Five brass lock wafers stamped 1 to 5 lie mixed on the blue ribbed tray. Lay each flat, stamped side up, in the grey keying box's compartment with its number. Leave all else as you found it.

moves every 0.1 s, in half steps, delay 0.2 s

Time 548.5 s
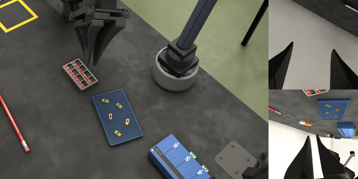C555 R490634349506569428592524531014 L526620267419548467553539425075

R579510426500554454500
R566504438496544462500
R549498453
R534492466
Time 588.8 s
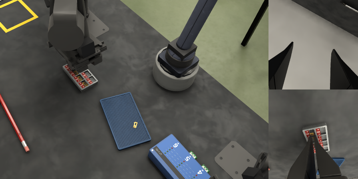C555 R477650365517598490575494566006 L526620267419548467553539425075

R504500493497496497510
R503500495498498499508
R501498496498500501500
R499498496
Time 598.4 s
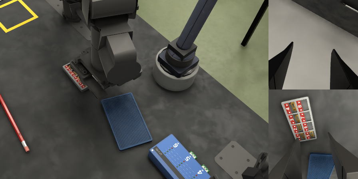C555 R487645359505600505574493567075 L526620267419548467553539425075

R460444573487500485500
R471472566497500490500
R484490548
hold
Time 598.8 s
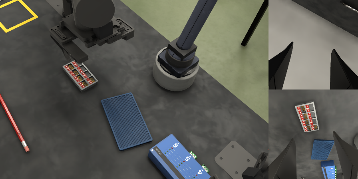C555 R481633365513599490575497566075 L526620267419548467553539425075

hold
R499506517505496496500
hold
hold
hold
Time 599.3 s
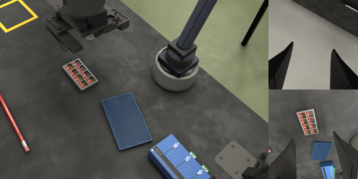C555 R480632367514599491574495567075 L526620267419548467553539425075

hold
hold
hold
hold
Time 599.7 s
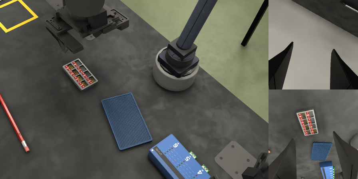C555 R480633367514599492574495567075 L526620267419548467553539425075

hold
hold
hold
hold
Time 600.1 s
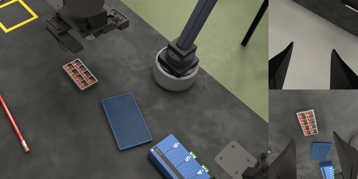C555 R480633367514599492574495567075 L526620267419548467553539425075

done
